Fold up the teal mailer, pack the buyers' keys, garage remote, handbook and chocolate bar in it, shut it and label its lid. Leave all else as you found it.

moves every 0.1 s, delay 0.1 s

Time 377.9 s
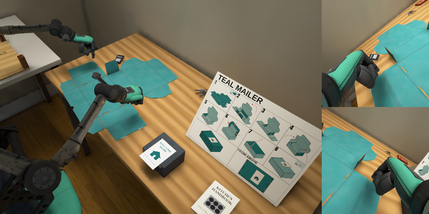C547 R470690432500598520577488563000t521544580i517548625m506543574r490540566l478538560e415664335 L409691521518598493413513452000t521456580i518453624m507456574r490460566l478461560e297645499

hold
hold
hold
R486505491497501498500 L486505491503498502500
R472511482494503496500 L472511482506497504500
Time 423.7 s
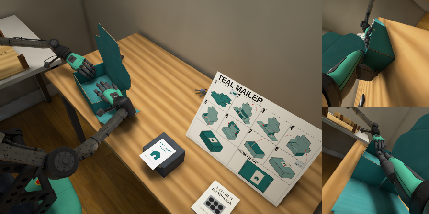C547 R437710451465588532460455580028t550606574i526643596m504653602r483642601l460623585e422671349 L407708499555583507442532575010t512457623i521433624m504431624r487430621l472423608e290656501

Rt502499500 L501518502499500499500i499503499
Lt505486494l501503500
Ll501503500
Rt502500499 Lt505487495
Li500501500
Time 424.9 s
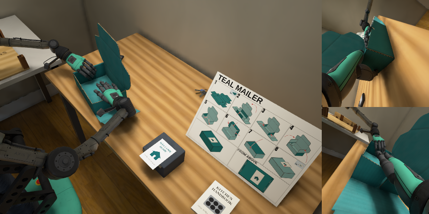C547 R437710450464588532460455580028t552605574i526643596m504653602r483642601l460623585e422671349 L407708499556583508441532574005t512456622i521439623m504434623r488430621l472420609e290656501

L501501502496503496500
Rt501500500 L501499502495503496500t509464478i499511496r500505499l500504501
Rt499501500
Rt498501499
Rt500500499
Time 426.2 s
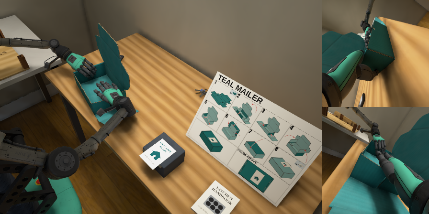C547 R437710451465588532460455580028t551605574i526643596m504653602r483642601l460623585e422671349 L407708500556582507442533575005t512457622i520439623m504434623r488430622l472420609e289656500

Rt501500500
Rt503499500
Rt502500500
Rt501500500 Lt508467480i500509497m500503499l500504501
L501502500496502497500t507472485i500505499m500501500
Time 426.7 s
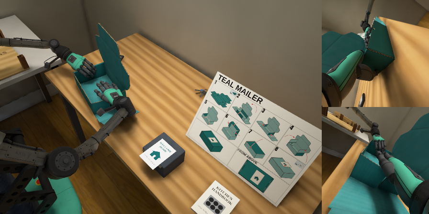C547 R437710451465588532460455580028t551605574i526643596m504653602r483642601l460623585e422671349 L407708500556582507442533575005t512457622i521439623m504434623r488430622l472420609e290656500

L501505500497502498500t506475488i500503499m499500500r500505499
L501509500498501498500t506478490i500502500m500499500r500504499l500503500
L501512499498501499500t506480491i500501500l500502500
L501515499498500500500t505482492i500501500
L501517499t505483493i500501500m500499500r500504499l501503500
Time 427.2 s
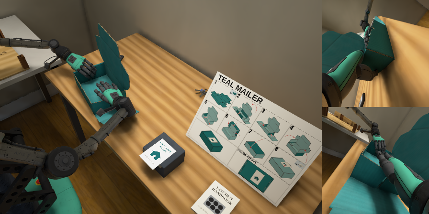C547 R437710451465588532460455580028t550606574i526643596m504653602r483642601l460623585e422671349 L407708500556583508442532575006t512456622i521438623m504433624r487430622l472419609e290657500

Lt505485494
Li500501500r500504499
R502502502500500500500 L502502502500500500500
hold
hold
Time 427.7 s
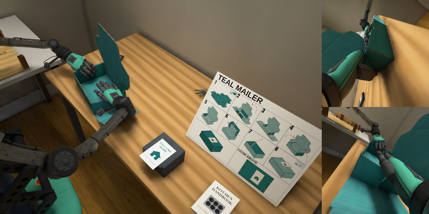C547 R437710451466588531459456580028t551605574i526643596m504653602r483642601l460623585e423671349 L408708500554584509440530574007t512456622i521437624m504432624r487429622l472419608e290656501

Ll500504501
hold
Lt506478490i500505498m500502499
L500503499497501498500t508466480i499513495m500506498r501507498
Lt508465479m500507498
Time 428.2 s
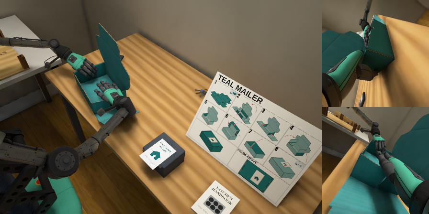C547 R437710451465588532459455580028t551605574i526643596m504653602r483642601l460623585e423671349 L408708500555583509441531574005t512456622i521438623m504433623r487429622l472419609e290656501

L500502498496502497500t508465478i499513495
L500502498496502497500i500512496
L499502498496503496500t509464478
Rr500499500 L499502498495503496500i500511496
Rr500503496 L499502497495503495500
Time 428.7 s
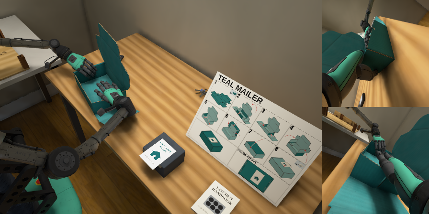C547 R437710451465588532459455580028t551605574i526643596m504653602r483642601l460623585e423671349 L408708500556582507442533575005t511456622i521439623m504434623r488430622l472419609e290657500

L499502497495503495500
hold
Rt500500501
hold
Rt500499501
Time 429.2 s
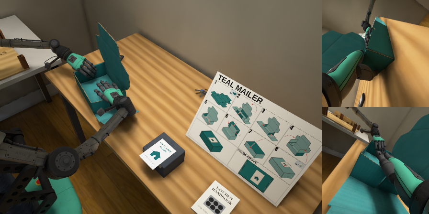C547 R437710451466588532459455580028t552605575i526643596m504653602r483642601l460623585e423671349 L408708500557582506443535574005t511457622i521439623m504434623r488430622l472419609e290657500

Rt502499500 Lt510464478i499509497m500503499r500505499
Rt503499500 L499503497t508470484i500505499m500501500
Rt503500499 L499505497497503497500t507474487i500503500m500499500r499504499l501503500
Rt503500499 L499508497t507477489i500501500
L500510497497502498500t507479491i500501500m500499500
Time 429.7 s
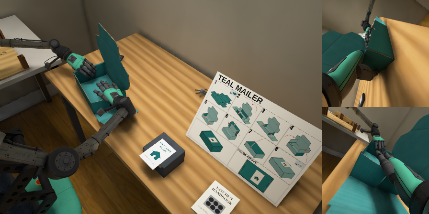C547 R437710451466588532459455580029t555604575i526643596m504653602r483642601l460623585e423671349 L408708500557582506442534574006t511457622i521438623m504433624r487430622l472419609e290657500

Rt502499500 L500513497498502498500t507481492i500501500r500503499
L500515497498502499500t507482493i500501500
Rt499500500 L500517497498502499500t507483493
Rt499500500 L500519497499502499500t507484494r501503499
L500519497
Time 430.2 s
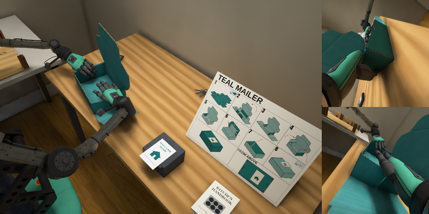C547 R437710451465588532459455580029t555604574i526643596m504653602r483642601l460623585e422671349 L408709500556583507441533574007t510457622i521437624m504433624r487429622l472419608e290657500

R501501502500500500500t499500500 L501502502500500500500t507485494
Rt501500500
L502502501r500503499
Rr500499500 Lt505485494l500504501
R500501499r499503496
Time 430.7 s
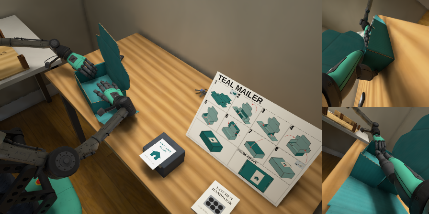C547 R437710451466588532459455580029t556604574i526643596m504653602r483642601l460623585e423671349 L408708501555583508441532574007t511456622i521437624m504432624r488428622l473419608e290657500

Lt505483493i500502499m500501500
L500503499498501498500t507471485i500509497m500505499r500505499
Rr500504495 L500502499497501498500t509464478i499513495m500507498r500506499
L499502498496502498500
L499502498496502497500t510463477i499513495m500507497
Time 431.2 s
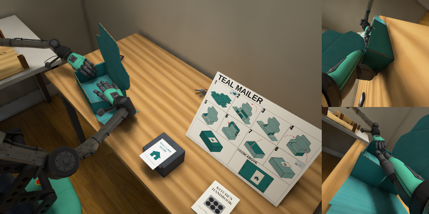C547 R438710451466588532459455580029t556604574i526643596m504653602r483642601l460623585e423671349 L408708500555583507441532574004t510456622i521439623m504434624r488429622l472418609e290657500

L499502497496502496500r500506498
L499501497496503496500i500512496
L498501497496503496500
L498501496496503495500
hold
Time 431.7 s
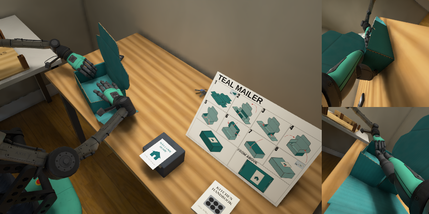C547 R438709451466588533459455579029t556604574i526643596m504653602r483642601l460623585e423671349 L408708500557582505443535574004t510456623i521440623m504435623r487430621l472419609e290658500

L499501497496503496500
Li500511496m501505498
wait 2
L499503496t510464479i499509497m500504499r500505499
L500505496497503497500t508470484i499505498m500502499r500504499
L500508496t508474487i499503499m499501500r500503499l500503500
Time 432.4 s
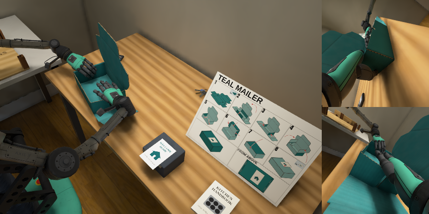C547 R437709451467588533459455579029t556604574i526643596m504653602r483642601l460623585e423671349 L408708500557582505443535574004t510456623i521440623m505435624r487430622l472419609e289658500

L500510496498502498500t508476490i500502500m499500500
L500513496t507478491i500501500
L500515496498502499500t507480492r500503500l500504501
L500517496499502499500t508482492l501504501
L500518496499502499500t508482493
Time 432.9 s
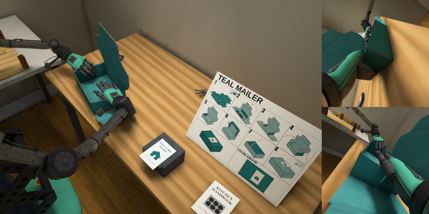C547 R437710451466588532459455579029t556604574i526643596m504653602r483642601l460623585e422671349 L407709500556583506442534574006t509456623i521438623m504433624r487429622l471418609e290658500

L501519496t508483494m501500500l501504501
Lt508484494l501503501
Li500501500
Ll501503500
Lt508484494l501503500
L500517497t509474488i500507498m500503499r501505499
L500514497t511465480i500512496m500506498r501506498l501505501
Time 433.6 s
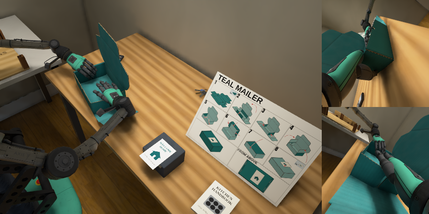C547 R437710451466588532459455579029t556604574i526643596m504653602r483642601l460623585e422671349 L407709500556583506442534574006t509456623i521438623m505433624r487429622l471417608e290658500

L501511497t511464479i500512495
L501508496
L501505496
L501503497
L500502497
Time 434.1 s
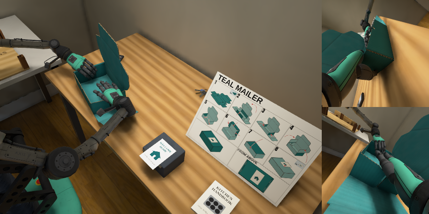C547 R437710451466588532459455580029t556604574i526643596m504653602r483642601l460623585e422671349 L407709500555583506442533574004t509456623i521440623m505435624r488430622l471417609e290658500

hold
hold
R499495499499501501500
R497488497499504501500
R496477491499508501500
R497469484498512501500 L501502497
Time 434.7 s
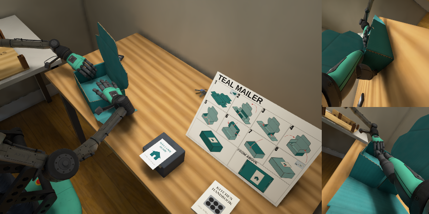C547 R437707450467589533462456581029t556604574i526643596m504653602r483642601l460623585e423671347 L407709500556583506442534574004t510455622i522439623m505434624r488429622l472418609e290658500

R504462474495518501500 Lt510467480i499513495m500507497
R511461465491523502500r500499500
R516461458489526502500r499503496
R518462456488527502500e503459447
R519464457488526501500
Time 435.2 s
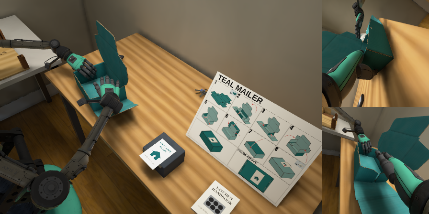C547 R441688434478593531495467594029t556604574i526643596m504653602r483640603l460623585e425662323 L408709499556582504443535574004t510454622i522438623m505433624r488429621l472420609e290658500

R518466460489524501500r500504495
R514475469491519501500 Lt508468480i498515494l500501500
R510482479493513501500
R505492490496507501500
R502497497
